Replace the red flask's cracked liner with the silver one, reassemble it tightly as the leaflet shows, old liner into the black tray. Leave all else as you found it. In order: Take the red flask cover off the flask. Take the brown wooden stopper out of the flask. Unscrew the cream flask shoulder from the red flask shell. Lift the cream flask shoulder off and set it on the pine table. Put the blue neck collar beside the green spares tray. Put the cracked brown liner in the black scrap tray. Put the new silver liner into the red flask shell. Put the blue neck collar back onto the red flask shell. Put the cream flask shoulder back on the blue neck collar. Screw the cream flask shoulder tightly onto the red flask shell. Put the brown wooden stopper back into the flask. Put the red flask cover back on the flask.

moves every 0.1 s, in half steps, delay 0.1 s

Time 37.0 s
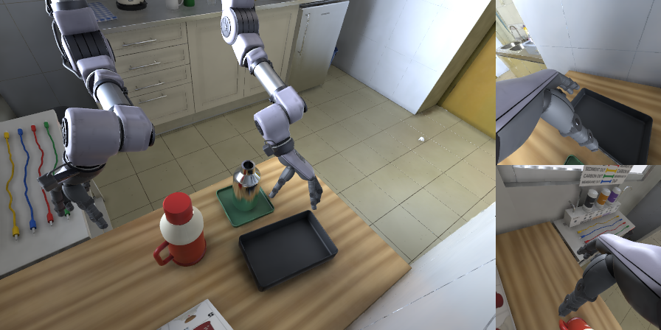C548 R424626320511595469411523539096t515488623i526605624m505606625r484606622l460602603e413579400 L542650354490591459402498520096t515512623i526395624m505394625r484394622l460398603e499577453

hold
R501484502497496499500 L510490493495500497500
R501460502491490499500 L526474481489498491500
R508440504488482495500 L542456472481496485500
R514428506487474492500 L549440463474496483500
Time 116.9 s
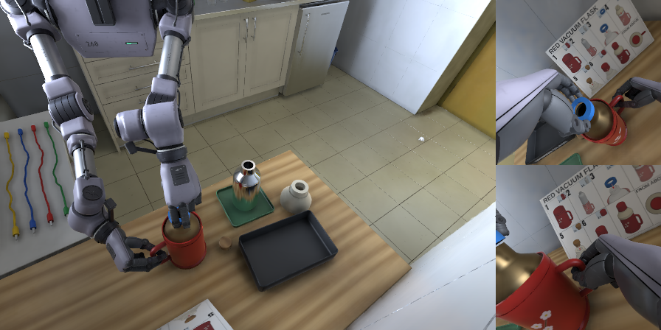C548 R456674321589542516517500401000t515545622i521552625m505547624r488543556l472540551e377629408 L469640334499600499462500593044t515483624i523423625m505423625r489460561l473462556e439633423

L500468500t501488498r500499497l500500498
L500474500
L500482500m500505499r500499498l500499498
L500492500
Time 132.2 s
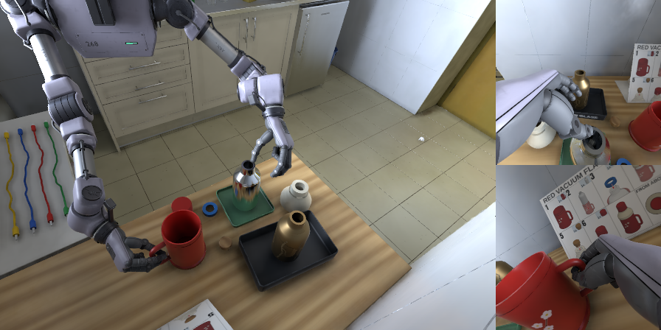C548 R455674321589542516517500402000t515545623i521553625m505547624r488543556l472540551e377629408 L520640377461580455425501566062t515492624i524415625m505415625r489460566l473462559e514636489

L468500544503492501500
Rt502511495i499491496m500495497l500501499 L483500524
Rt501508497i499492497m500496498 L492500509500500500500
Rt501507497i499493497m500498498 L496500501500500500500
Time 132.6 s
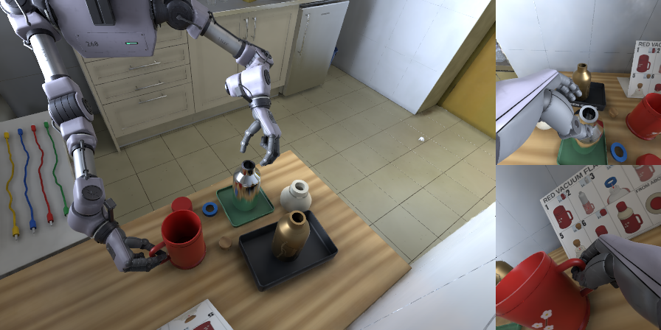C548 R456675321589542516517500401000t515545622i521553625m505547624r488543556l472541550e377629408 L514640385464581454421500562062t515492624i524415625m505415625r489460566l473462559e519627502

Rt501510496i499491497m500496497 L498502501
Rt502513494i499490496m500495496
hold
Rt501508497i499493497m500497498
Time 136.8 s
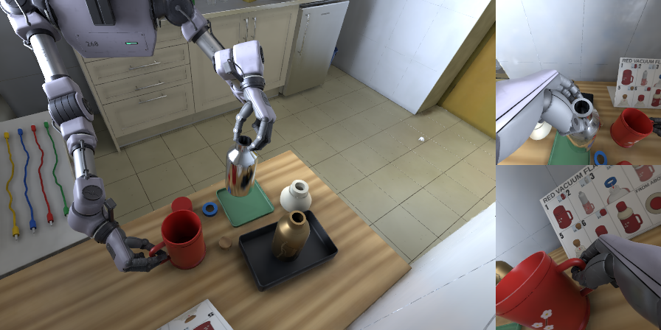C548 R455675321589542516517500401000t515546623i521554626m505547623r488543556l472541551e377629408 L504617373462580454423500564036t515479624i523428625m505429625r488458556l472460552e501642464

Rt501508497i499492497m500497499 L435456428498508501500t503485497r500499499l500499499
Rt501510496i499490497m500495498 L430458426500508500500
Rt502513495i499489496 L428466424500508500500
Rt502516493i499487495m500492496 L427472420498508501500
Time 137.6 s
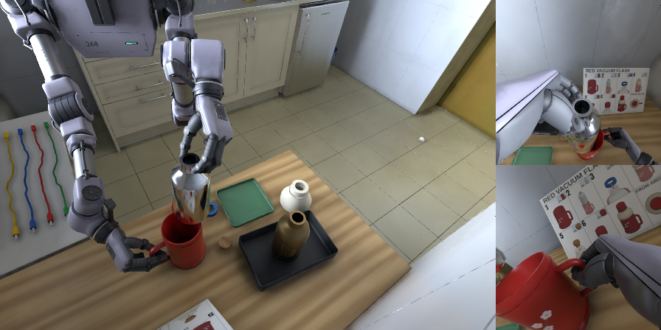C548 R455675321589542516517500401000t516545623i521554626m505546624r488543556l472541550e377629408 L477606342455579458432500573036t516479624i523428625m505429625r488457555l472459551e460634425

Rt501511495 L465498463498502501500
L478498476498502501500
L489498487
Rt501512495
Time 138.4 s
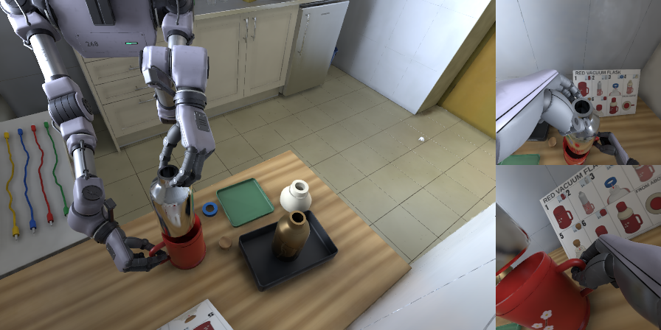C548 R455674321589542516517500401000t516546623i521553626m505546624r488543556l472541550e377629408 L470605334454579458433500574036t516479624i523428625m505429625r488457555l472459551e451630420

L503534503
L503538503
Rt501508497i499492497m500497498 L503534501
L500532500
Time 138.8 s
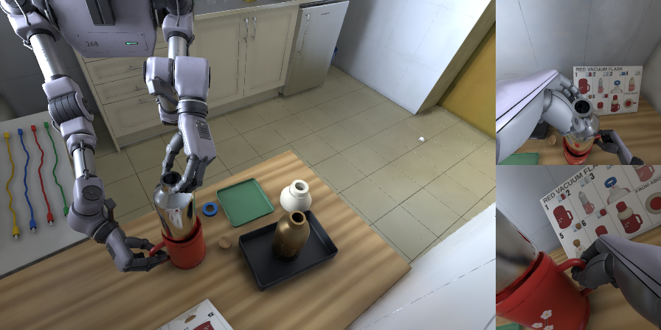C548 R455675321589542516517500401000t516546623i521553626m505546624r488543556l472541550e377629408 L470612335454579458433500574036t516479624i523428625m505429625r488457555l472459551e451634423

Rm500498498 L500534500502500499500
L500544500
L497558499
L497572499
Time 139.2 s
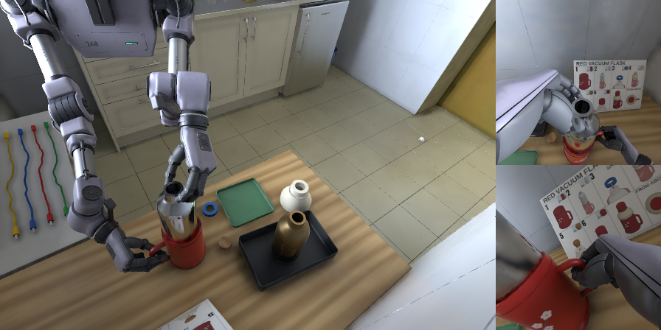C548 R455674321589542516517500401000t516545623i521553626m505546623r488543556l472541550e377629408 L470621335455579459433500574036t516479624i523428625m505429625r488457555l472459551e450638426

Rt501510496i499491496l500500501 L497578499
Rt501509497i499491497 L499576498
L499568498
Rt501508497i499491497 L499554498
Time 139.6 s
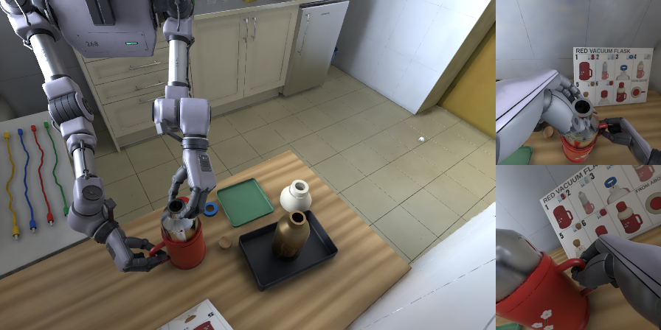C548 R455675321589542516517500401000t516546623i521554626m505547624r488543556l472541551e377629408 L470639334455579459433500574036t516479624i523428625m505429625r488457555l472459551e448647435

Rm500496499 L499538498
L500528500
L500522500
Rm500496498 L500514500
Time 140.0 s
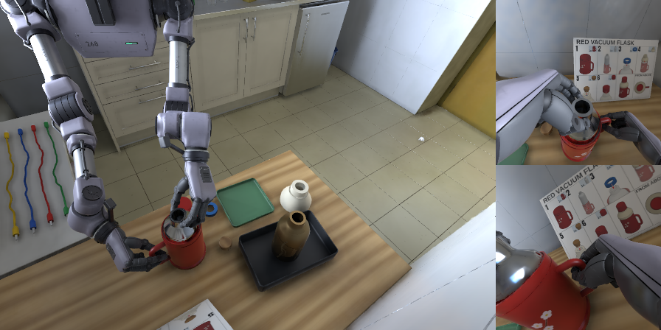C548 R455675321589542516517500401000t516545623i521554626m505546624r488543556l472541551e377629408 L469647334455579459433500574036t516479624i523428625m505429625r488457555l472459551e447649438

Rt501509497 L500506500t501488498i500505499m500505498
L500502500t500496500i500502500m500502500
L500502500t500501500i500499500m500499500
Rm500496498
Li500499500m500499500
Lt500501500i500499500m500499500
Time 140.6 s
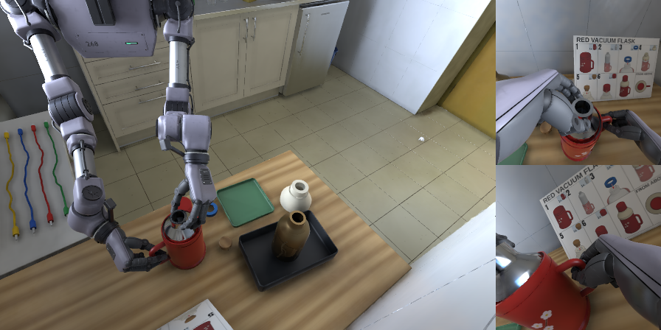C548 R455675321589542516517500401000t516545623i521554626m505546624r488543556l472541551e377629408 L469648334455579459433500574039t516482625i523427625m505428625r488457555l472459551e447649439

Lt500502500i500497500m500496500
Lt500506500i501493500m500492500r500501503l500501502
Lt500510500i501490500m500490500r500503506l501502505
Li501491500m500490500r500502507l501503506
Lm500494500r500502506l501502506
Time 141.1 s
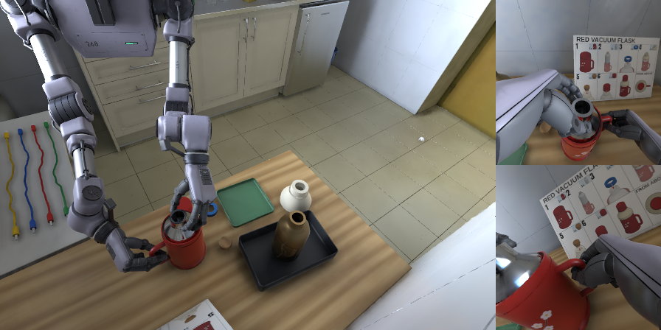C548 R455675321589542516517500401000t516545623i521554626m505546624r488543556l472541551e377629408 L469648334455579459433500574051t516487625i523420625m505421625r488458558l472461553e447649439

Lt500501500r500501505
Ll500500503
Lr500500502
hold
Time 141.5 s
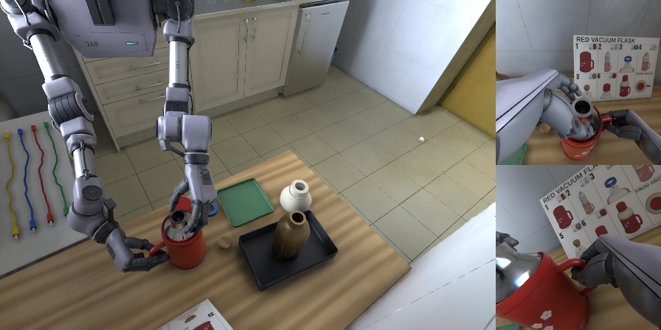C548 R455675321589542516517500401000t516545623i521554626m505546624r488543556l472541551e377629408 L469648334455579459433500574062t515492625i524415625m505415625r489460565l473463559e447649439

hold
L506476505
L512456513500502500500
Rt501511495i499490496m500495497 L518464530504506492500
Rt501514494i499488495m500494496 L521488548508510487500t500502500i500498500m500498500
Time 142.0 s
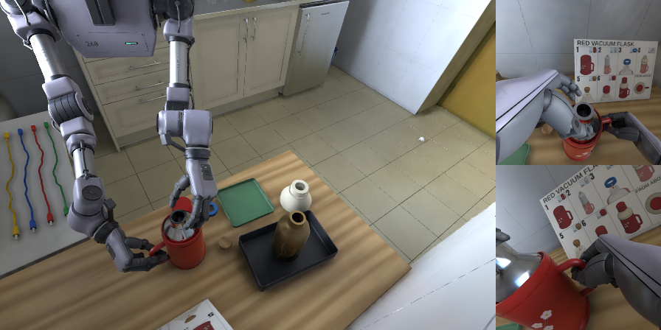C548 R455674321589542516517500401000t516545623i521554626m505546624r488543556l472541551e377629408 L471643336454579459433500575062t515491625i524415625m505415625r489460566l473463560e449649438

L521518565511514482500
L520542569514518477500
Rm500494497 L519558565515520474500
Rt502515494 L515568554513520475500
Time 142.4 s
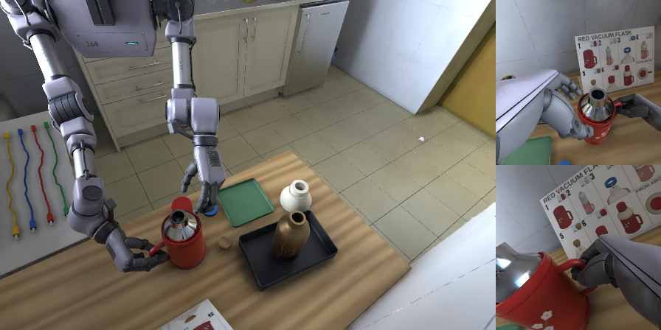C548 R455674321589542516517500401000t516546623i521553626m505545624r488543556l472541551e377629408 L476647351464589471443503582065t515493625i524413625m505413625r489460566l473463560e453654446

Ri499488495 L512578544515518474500
Rt502516493i499487495m500493496 L509586541516518476500
L508588537516520476500
Rt502517493 L509584535513518475500
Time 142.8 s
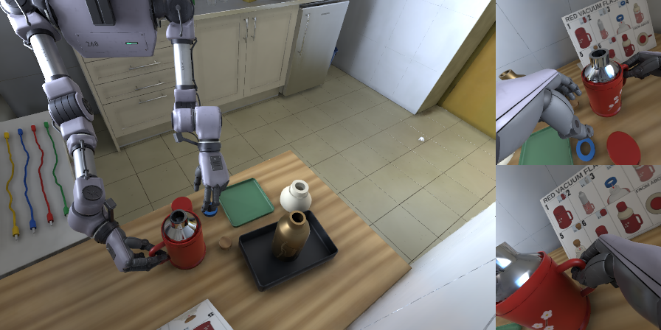C548 R455674321589542516517500401000t516546623i521553626m505545624r488543556l472541551e377629408 L479665361478596486456503590065t515493625i524413625m505413625r489460566l473463560e451660456

Rt502517492i499486494m500492495 L506582534513518475500
Rt502518492 L506576532512516479500
Ri499485494 L505558523510512484500
Rt502519491 L505542517507508487500
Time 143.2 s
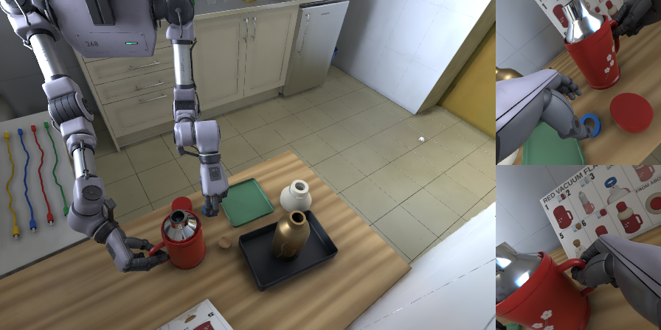C548 R455675321589542516517500401000t516546623i521553626m505545624r488543556l472541551e377629408 L481682369493600497468501595065t515493625i524413625m505413625r489460566l473463560e448663464

Rm500491495 L501522508502504493500
Rt502520491 L499510504501502497500
Ri499484493m500491494
Rt503521490
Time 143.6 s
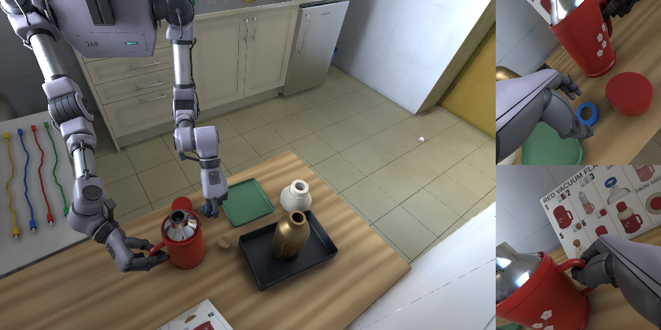C548 R455675321589542516517500401000t515546623i521553626m505545624r488543556l472541551e377629408 L482686371498600499471500596065t515493625i524413625m505413625r489460566l473463560e448663465

Ri499483493m500490494
Rt503522489
Rt503523489 L500502500
Rt503523488i499482492 L498514501
Rt503524488m500490493 L499526503t500499500i500502500m500502500
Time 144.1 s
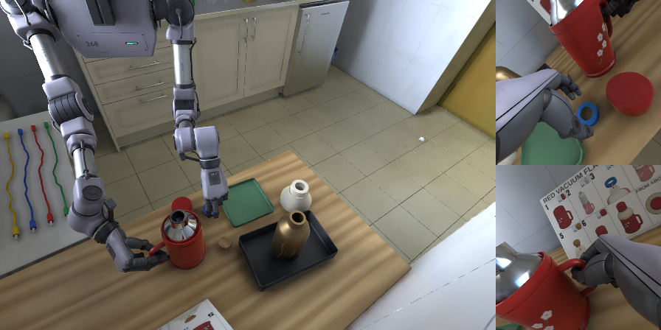C548 R456674321589542516517500401000t515546623i521553626m505544624r488543556l472541551e377629408 L482687370498600499471500596065t515493625i524413625m505413625r489460566l473463560e448663465

L499526503t500496500i499505500m500505500
L498520501
L498514501t500496500i500505500m500505500
L500508500t500496500i500504500m500504500
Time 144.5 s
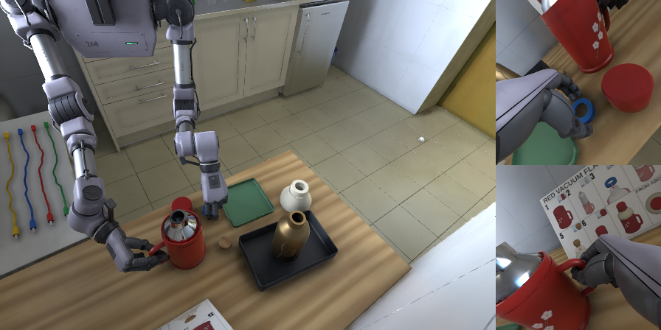C548 R456674321589542516517500401000t515546623i521553626m505544623r488543556l472541551e377629408 L481692371498600499471500596057t516490625i524418625m505417625r489460566l473463560e447664467

hold
Rm500490494 L500500500m500501500
Lt500494500i500504500m500503500r500500498l500500498
Lt499498500i500503500r500500501l500500499
Lt499496500i500505500m500505500r500500501l500500501
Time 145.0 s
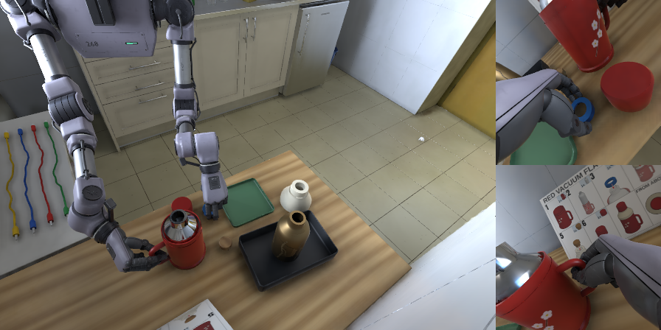C548 R455674321589542516517500401000t515546623i521553626m505544624r488543556l472541551e377629408 L481693371498600499471500596048t515485625i523422625m505422625r489460565l473462559e447664467

Lt500501500i500499500m500505500l500500501
Lt500499500i500501500m500501500
Lt501493499i500502500m500501499r500500499l500500499
Lt501488498i500505499m500503499r500500497l500500497
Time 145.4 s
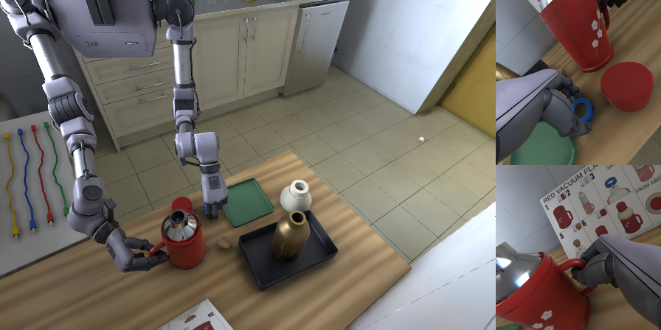C548 R455674321589542516517500401000t515546623i521553626m505544624r488543556l472541551e377629408 L481693371498600499471500596048t515486625i523423625m505424626r489460566l473463560e447664467

Lt501487498i500506499m500505499
L500496500r500500497
L500474500i499507499m500507498r500500497l500500498
L499448496r500500497l500500498
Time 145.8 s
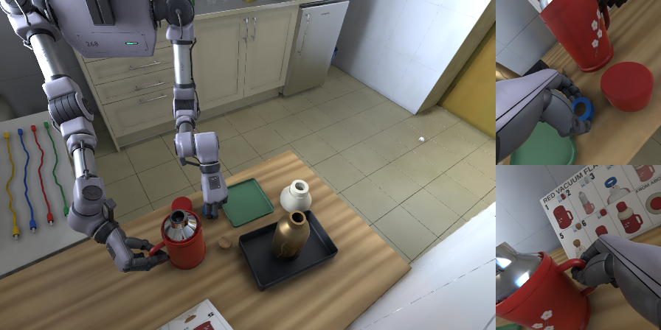C548 R455674321589542516517500401000t515546623i521553626m505544624r488543556l472541551e377629408 L481692371498600499471500596045t515483624i523423625m505424625r489460563l473463557e447664467

L494428487r500500497l500500498
L491424480t500488499m500506499r500500497l500500498
L495448483502500499500
L498478494m500505499r500499497l500499498
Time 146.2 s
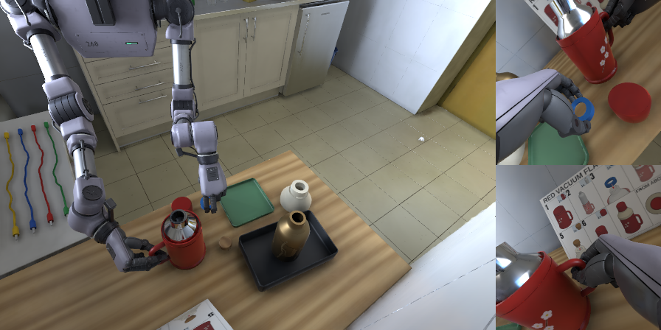C548 R455674321589542516517500401000t515546623i521553626m505544624r488543556l472541551e377629408 L480679369498600499471500596045t515484624i523424625m505424625r489460560l473463554e447662461

hold
hold
L499500498t501488498r500499499l500499499
hold
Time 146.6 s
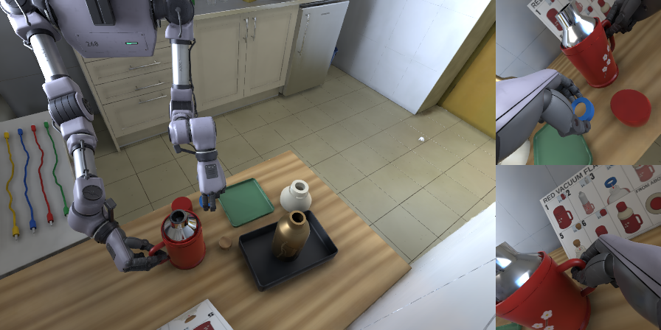C548 R455674321589542516517500401000t515546623i521553626m505544624r488543556l472541551e377629408 L480676368498600500471500596045t515484625i523424625m505424625r488459557l473462553e446661458

L499496498
L496474489499500503500r500499499l500499499
L493448477497500505500
L489422466497500505500
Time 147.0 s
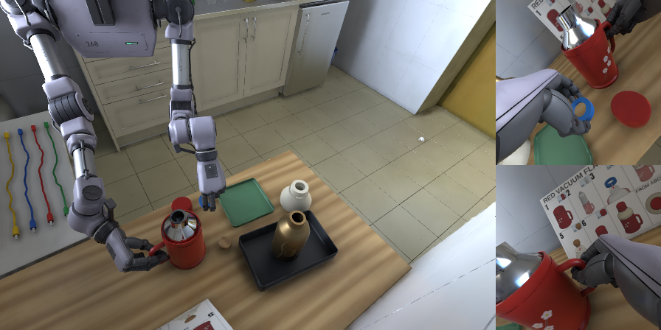C548 R455675321589542516517500401000t515546623i521553626m505544624r488543556l472541551e377629408 L480672366497600499471500596045t515483624i523424625m505424625r488458556l472460551e447659454

L488408462498500507500
Rt504524488 L487402458499500509500
L486404454499500509500
L482412445497500509500
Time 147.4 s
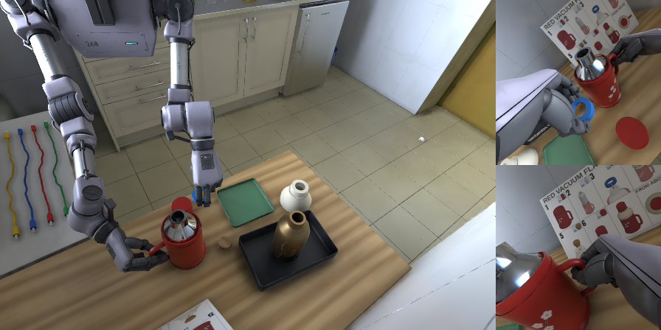C548 R455675321589542516517500401000t515546623i521553626m505544624r488543556l472541551e377629408 L477655359492600498471500596045t515483624i523424625m505424625r488457555l472460551e447652443

L477424434497500509500
L475444426497500509500
L474464424496500508500
L478482438497500505500
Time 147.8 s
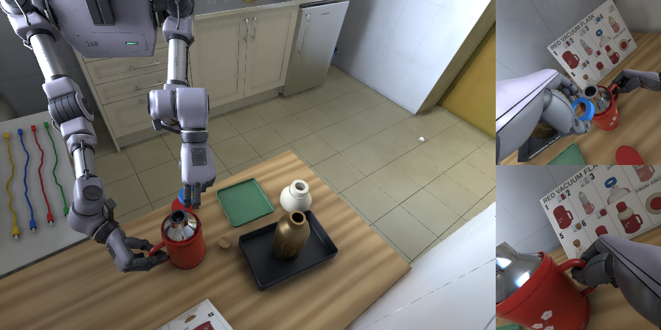C548 R455675321589542516517500401000t515546623i521553626m505544624r488543556l472541551e377629409 L472637342484599496471500596045t515483624i523424625m505424625r488457555l472460551e448637426

L484494457499500504500
L490500474499500503500
L496500489
L499502496
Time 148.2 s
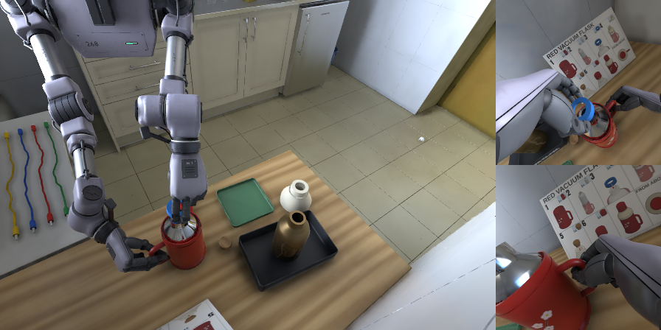C548 R456674321589542515517500401000t515546623i521553626m505544624r488543556l472541551e377629409 L469636334482598495471499596045t515483624i523424625m505424625r488457555l472460551e447633422

hold
hold
hold
L501510502
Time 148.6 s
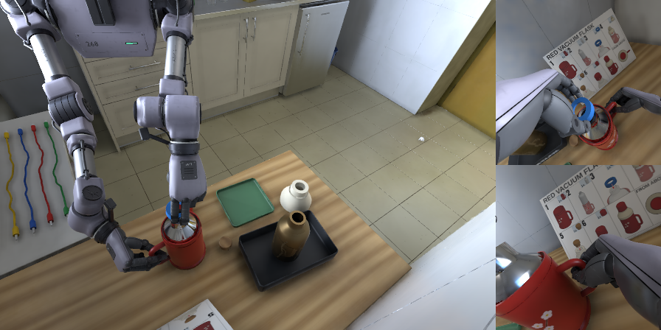C548 R455674321589542516517500401000t515546623i521553626m505544624r488543556l472541551e377629408 L469636334482598495471500596045t515483624i523424625m505424625r488457555l472460551e447633422

L503518503
L503522503497500499500
L503520501
L501518502
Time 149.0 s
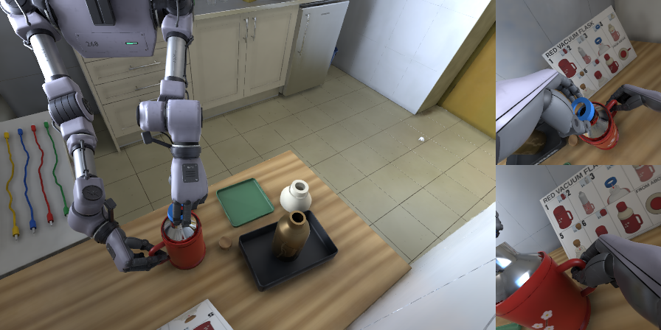C548 R456674321589542516517500401000t515546623i521553626m505544624r488543556l472541551e377629408 L469639334483598494471501596045t515483624i523424625m505424625r488457555l472460551e447635424

L500512500
L497506499
hold
L496500499
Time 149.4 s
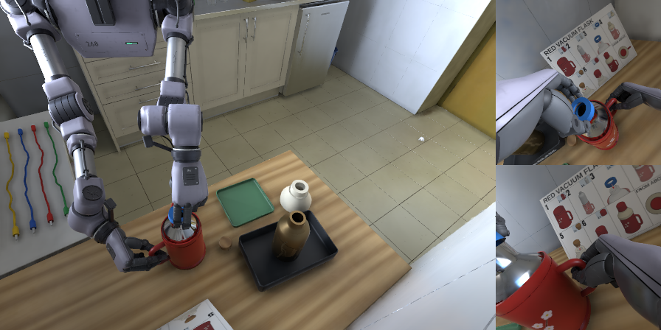C548 R455674321589542516517500401000t515546623i521553626m505544624r488543556l472541551e377629408 L469642334483598494471501596045t515483624i523424625m505424625r488457555l472460551e447636425

L493500498
L495502497501500497500
L497504499503500495500
L497504499503500491500
